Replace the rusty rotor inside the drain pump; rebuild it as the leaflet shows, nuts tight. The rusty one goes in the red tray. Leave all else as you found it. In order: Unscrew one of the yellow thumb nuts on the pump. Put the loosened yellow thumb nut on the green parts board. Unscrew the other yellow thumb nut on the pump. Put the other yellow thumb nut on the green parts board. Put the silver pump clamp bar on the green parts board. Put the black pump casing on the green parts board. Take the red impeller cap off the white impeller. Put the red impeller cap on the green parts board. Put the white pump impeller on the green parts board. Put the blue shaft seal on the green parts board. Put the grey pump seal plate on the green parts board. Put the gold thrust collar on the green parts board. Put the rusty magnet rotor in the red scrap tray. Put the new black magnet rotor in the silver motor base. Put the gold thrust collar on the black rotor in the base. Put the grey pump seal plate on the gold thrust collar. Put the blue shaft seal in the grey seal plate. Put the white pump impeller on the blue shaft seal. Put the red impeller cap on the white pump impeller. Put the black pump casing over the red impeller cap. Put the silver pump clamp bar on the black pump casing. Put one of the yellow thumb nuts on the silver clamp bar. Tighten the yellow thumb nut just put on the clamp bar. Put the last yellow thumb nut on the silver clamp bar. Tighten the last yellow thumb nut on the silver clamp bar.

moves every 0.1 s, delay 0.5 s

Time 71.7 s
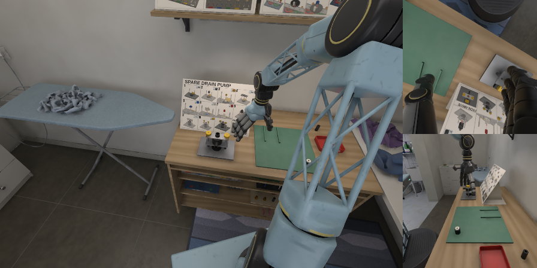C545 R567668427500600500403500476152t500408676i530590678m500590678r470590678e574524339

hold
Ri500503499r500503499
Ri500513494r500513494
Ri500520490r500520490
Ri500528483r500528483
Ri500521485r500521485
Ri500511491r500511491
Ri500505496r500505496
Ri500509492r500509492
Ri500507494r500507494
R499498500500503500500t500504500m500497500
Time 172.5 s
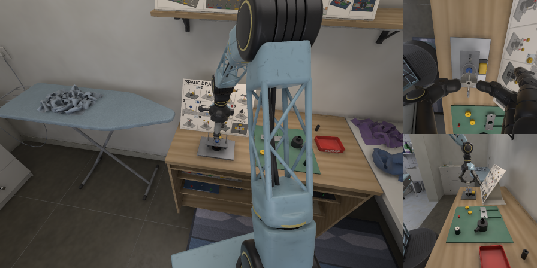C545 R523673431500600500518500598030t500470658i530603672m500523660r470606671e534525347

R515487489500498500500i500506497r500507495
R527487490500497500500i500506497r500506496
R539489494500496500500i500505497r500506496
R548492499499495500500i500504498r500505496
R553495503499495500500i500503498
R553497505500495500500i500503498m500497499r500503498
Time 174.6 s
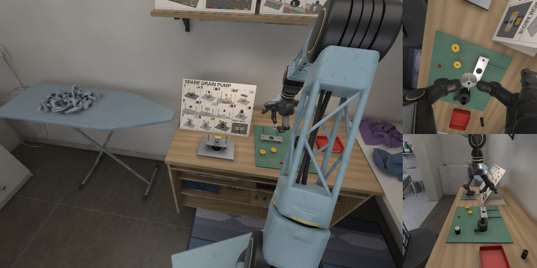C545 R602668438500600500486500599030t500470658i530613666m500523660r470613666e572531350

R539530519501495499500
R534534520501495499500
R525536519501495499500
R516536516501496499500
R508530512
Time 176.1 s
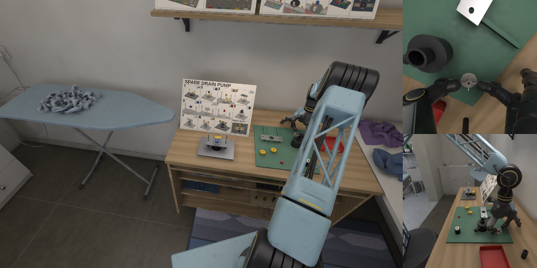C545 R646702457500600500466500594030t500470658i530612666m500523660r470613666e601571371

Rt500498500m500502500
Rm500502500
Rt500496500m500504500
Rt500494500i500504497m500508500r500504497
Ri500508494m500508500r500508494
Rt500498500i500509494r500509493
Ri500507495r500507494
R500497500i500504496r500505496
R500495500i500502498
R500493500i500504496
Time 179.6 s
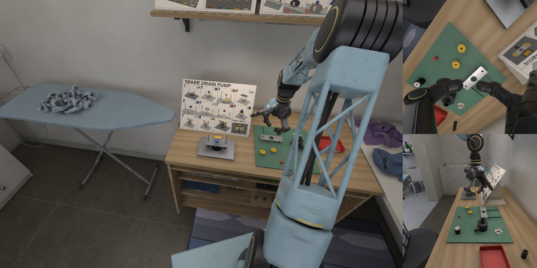C545 R592671435501600501447500585026t500474658i530624657m500523660r470623659e572529348

R448498492499495501500
R448498494500495500500
R448498494500496500500
R450500496500496500500
R453501500500496501500
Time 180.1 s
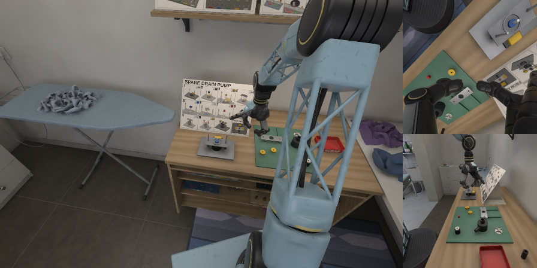C545 R564669430501600501439500579025t500474658i530625657m500523660r470623659e560523343

R460503505500497501500
R470505510500497500500
R483507511
R493506510500499501500
R500503506
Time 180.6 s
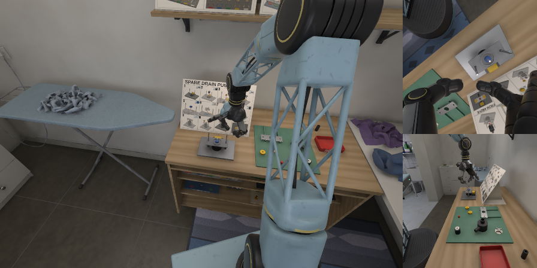C545 R537668426501600500433500574025t500474658i530625657m500523660r470623659e549521342

hold
R500500500500500500500
hold
hold
R500504500
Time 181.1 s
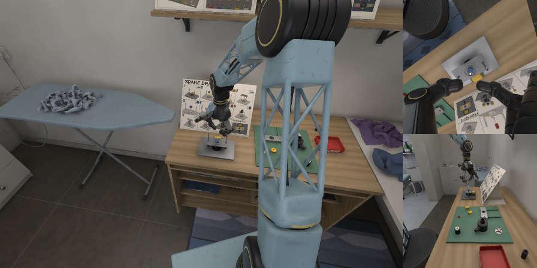C545 R523671430500600500429500571025t500474658i530625657m500523660r470623659e544525347

R500510500
R500518500
R500524500
R500527500
R500527500
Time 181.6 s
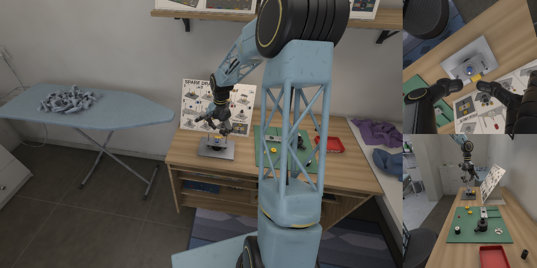C545 R523671431500600500429500571025t500474658i530625657m500523660r470623659e544525348

R500522500
R500517500
R500511499
R500508499
R500504500
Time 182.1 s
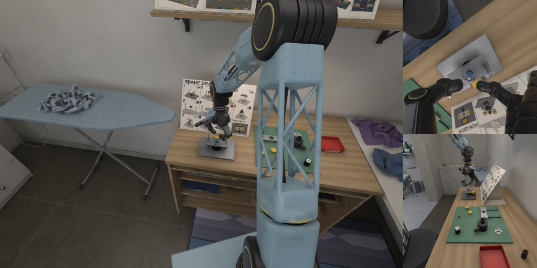C545 R523681431500600500430500571025t500474658i530625657m500523660r470623659e543529353

R500502500
hold
hold
Rt500502500m500498500r500502498
Rt500505500m500495500
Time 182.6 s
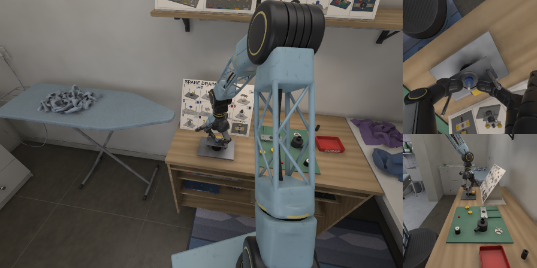C545 R523690431500600500429500571025t500474658i530625657m500523660r470623659e543534358

hold
Rt500504500m500495500
Rt500503500m500495500
Rt500503500m500495500
Rt500504500m500495500
Rt500499500m500499500
Rt500501498i500498502m500496497r500501499
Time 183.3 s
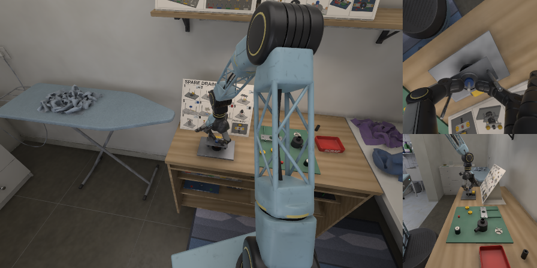C545 R523690431500600500429500571018t500478658i530625657m500520660r470622660e543534358

Rt500502498i500493506m500495497r500497502
Rr500494505
Rt500503498i500492506m500495498r500494505
R500499500i500492506r500497503
R500496500i500492506r500497502
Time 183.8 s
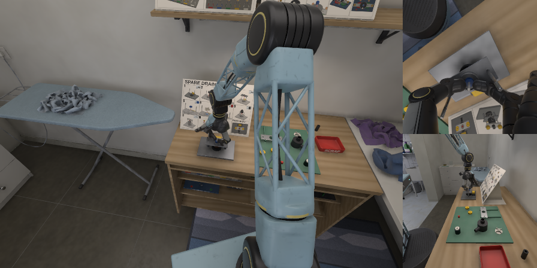C545 R523690431500600500429500571012t500480659i530625657m500515661r470622660e543534358

R500491500i500492505
R500484500i500493504r500496502
R500478500
R500474500t500503499i500494503r500495503
R500473500i500494503r500494503
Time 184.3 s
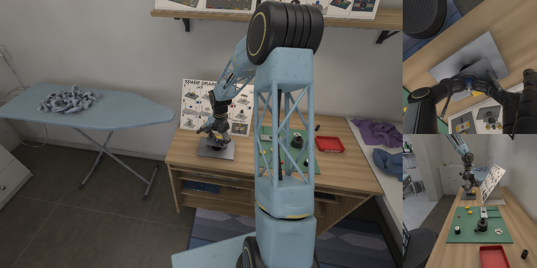C545 R523690431500600500429500571011t500480658i530615665m500514660r470613667e543534358

R500477500
R500484500r500495503
R500492500
hold
hold
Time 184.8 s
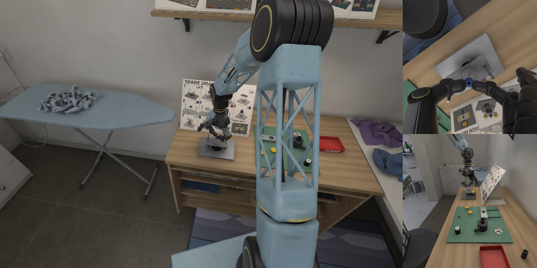C545 R523681431500600500429500571011t500480658i530605671m500514660r470608670e543529353

R500497497500498500500
R501494492500496500500i500502499m500496499r500501499
R504490485500494500500t500502499i500505498m500497499r500504497
R510490479500491500500i500507496r500507496
R520493476500486500500i500508496r500508495
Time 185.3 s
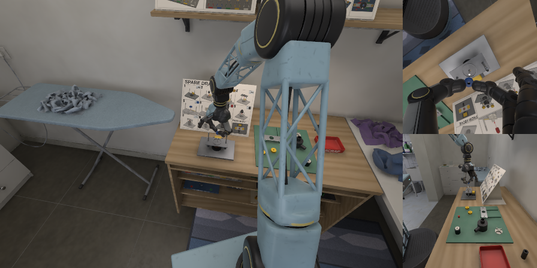C545 R523674431500600500429500571011t500480658i530600673m500514660r470601674e544526349

R529498474499483500500i500507496m500498498r500507495
R535503476499482500500t500501499i500506496r500506496
R537506478500482500500i500504497r500506497
R538510480500482500500i500504497m500498499r500505497
R538511483500481500500
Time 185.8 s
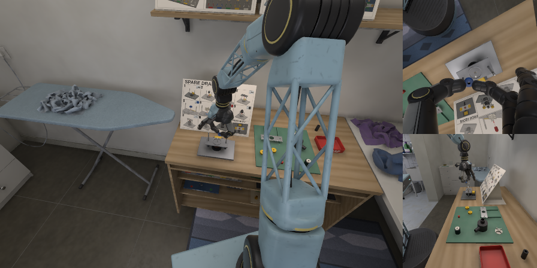C545 R525671425500600500423500564011t500480658i530605671m500514660r470604671e546522343

R538512485499481500500i500503498r500504497
R538513486499482500500
R538514487500482500500
R538515488500482500500i500501499
R538516488500482500500i500502498
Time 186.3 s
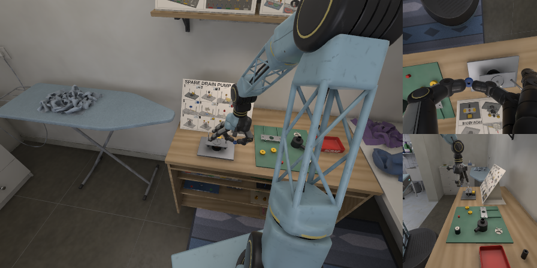C545 R545673412500600500405500532011t500480658i530614665m500514660r470615665e556518336

R538517491500482500500
R538518493500481500500i500500499r500502498
R538520495500481500500
R537523499500482499500
R535525503500483499500
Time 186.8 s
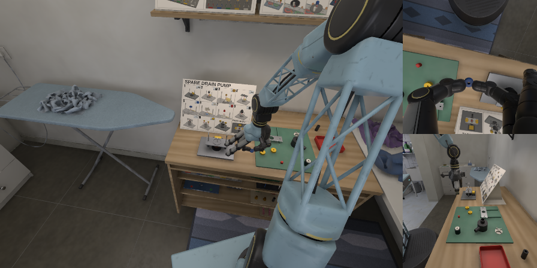C545 R565681405500600500400500497011t500480658i530617663m500514660r470618663e569520335

R526524509501486500500
R517522513501489500500
R508518511500493499500
R502514506500497499500
R500510502
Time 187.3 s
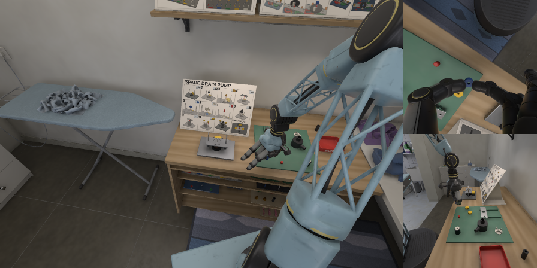C545 R586692403500600499407500463011t500480658i530617662m500514660r470617664e585526337

R500508500
R500505500
hold
hold
hold
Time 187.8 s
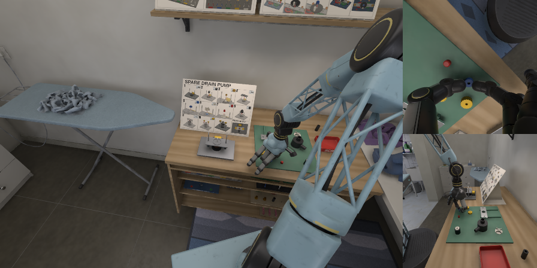C545 R592702407500600499413499450011t500480658i530617662m500514660r470616664e594535344

R500499500t500501500m500499500r500503497
R500498500r500501499
R500498500t500499500m500501500r500501500
R500498500
R499496500t500498500m500502500
R499492500t500496500i500503498m500506500r500505496
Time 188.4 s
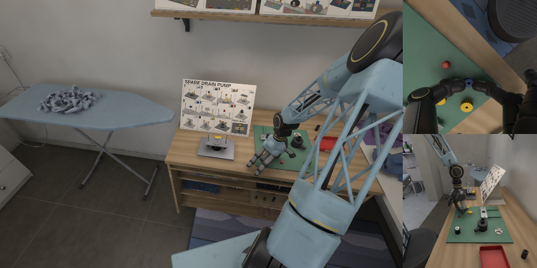C545 R592703407500600500413500450011t500480658i530617662m500514660r470616664e594537346

R500486500t500493500i500505496m500509500r500506495
R500482499t500491500m500511500r500506495
R499478500500501500500t500489500i500504497m500511500r500505496
R496474501500502500500t500488502m500511500
R489473504500505500500t500488507i500502499m500512505r500502498
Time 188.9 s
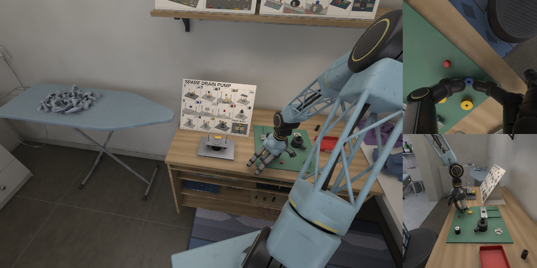C545 R592702407500600500413500450014t500479658i530617662m500516660r470616664e594536345

R481475507500507500500t500489511i500501499m500512511
R472478510500508500500t500489514m500507512
R469481511499509500500t500490512m500507511
R467483511500509500500t500489507m500511508
R466485512500510500500t500489503m500513505
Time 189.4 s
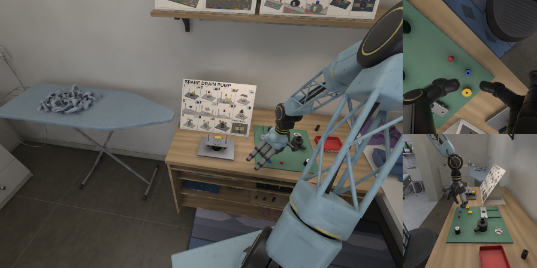C545 R591690407500600500412500452043t500465659i530624657m500531660r470624658e592530338

R466486512500510500500t500489500m500513502
R465487513500510501500t500489499m500512500
R465488512500510501500t500488500m500512500
R465489512500510500500t500488500m500511500
R464489512500510500500t500488500m500511500
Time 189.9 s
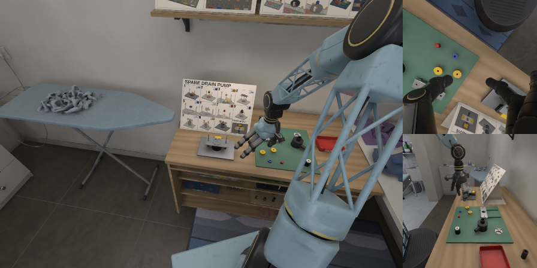C545 R577680412500600500406500465073t500450675i530624657m500546676r470625657e581524336

R465490512500510500500t500487500m500511500
R465490512500510500500t500491500
R464490513500510500500
R464491512500510500500t500499500
R465493512500509501500
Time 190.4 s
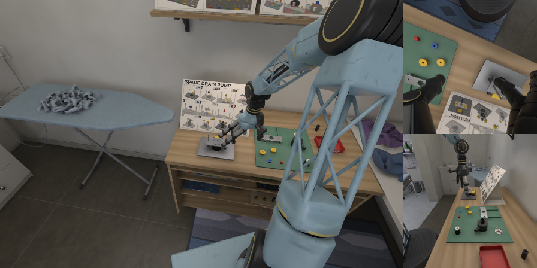C545 R557673419500600500401500486113t500431676i530624657m500567678r470625657e570522338

R468495511500508501500
R471496510500507500500
R476499508500505500500
R481501506500504500500
R488504504500503500500
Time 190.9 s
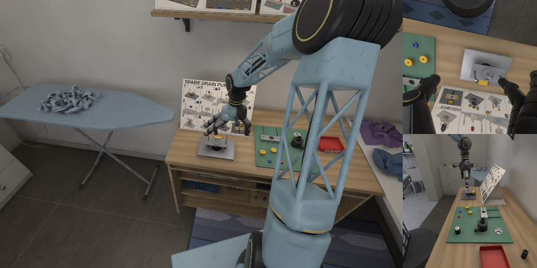C545 R537668426501600500400501505132t500421676i530624657m500576678r470625657e559522342

R493505503500502500500
R497504502
hold
R500500499501500501500
hold
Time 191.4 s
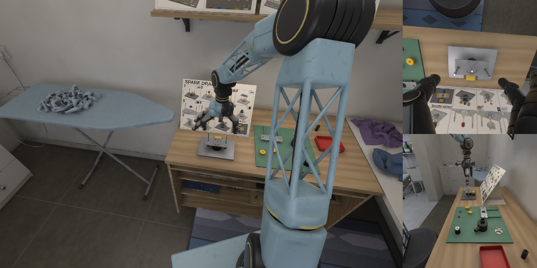C545 R524667430500600499401501516132t500421676i530624657m500576678r470625657e552524346

R500500500500500500500
hold
R500500500
R501500499e504501500
R501505500
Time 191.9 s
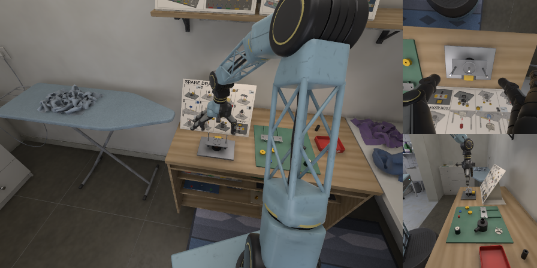C545 R523668431500600500402500517132t500421676i530624657m500576678r470625657e551525347

R500513500
R499521500500501500500
R500527499
R501530500
R500530500
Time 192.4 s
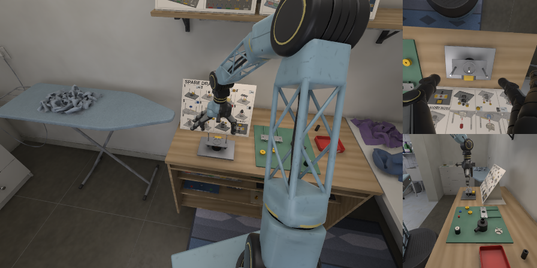C545 R523668431500600500402500517132t500421676i530624657m500576678r470625657e552525347

R499526500
R500520499
R501514499
R500510499
hold
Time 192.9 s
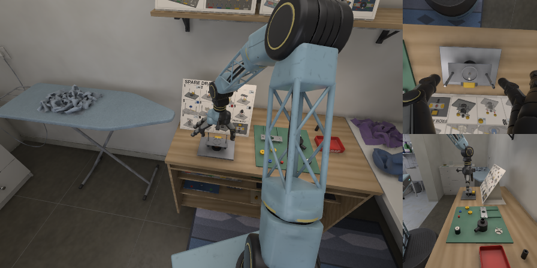C545 R523682431500600500402500518132t500421676i530624657m500576678r470625657e551530354

R500501500
hold
hold
Rt500503500m500499500
Rt500506500m500495500
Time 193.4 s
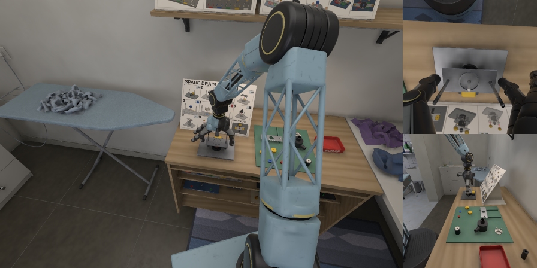C545 R523690431500600500402500518132t500421676i530624657m500576678r470625657e550535359

Rt500509500m500492500
Rt500510500m500490500
Rt500501501i500499501m500496501r500499501
Rt500506501i500496504m500488501r500494505
Rt500512502i500493506m500479502r500493506
Rt500515501i500492506m500478501r500492506
Rt500517501i500492506m500477500r500492506
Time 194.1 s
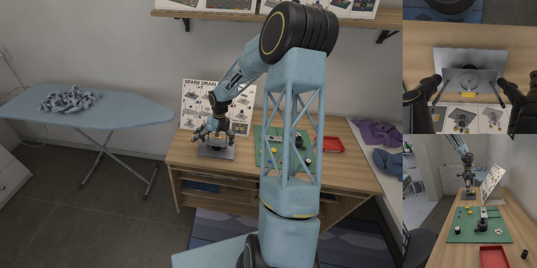C545 R523690431500600500402500518122t500426676i530624657m500572678r470625657e550535359

Ri500492506m500477500r500492506
Ri500492505r500492505
R500497500i500492505m500476500r500492505
R500492500i500492505r500492505
R500486500i500492505r500492505
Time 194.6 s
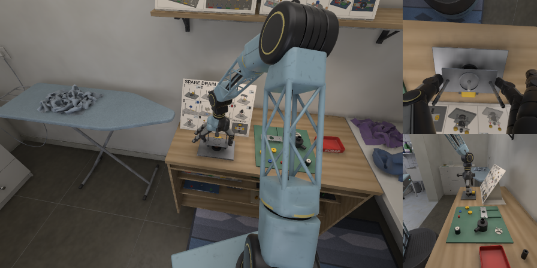C545 R523690431500600500402500518114t500428677i530618662m500566679r470618662e550535359

R500482500i500492505r500492505
R500478500i500491504r500493504
R500474500
R500473500
R500475500
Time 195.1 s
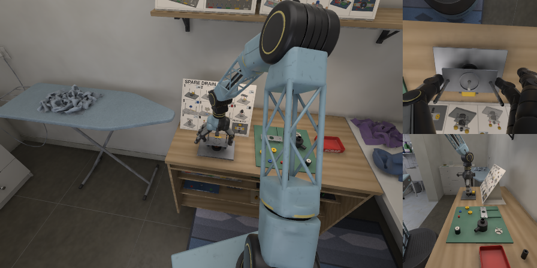C545 R523689431500600500402500518114t500429677i530606670m500567679r470606670e551534358

R500481500
R500487500
R500493500
hold
hold
